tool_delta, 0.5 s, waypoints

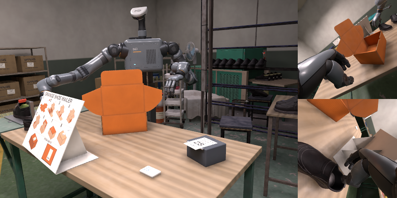R -589 371 1275, -27 91 -31, 76 1 -65, 30, tips 17 24 123, 26 70 124, 6 70 125, -15 70 121. L 122 274 1450, -20 94 -28, 53 34 78, 30, tips 17 -24 123, 26 -70 124, 6 -70 124, -15 -70 121. Base. Camera 1239, -1 21 98, 100 4 0

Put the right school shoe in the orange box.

R517501540500499500501t500500500i501500500m500500500r500500500 L500501499500500500500t500500500i500499500m500500500r500500500 B500500500
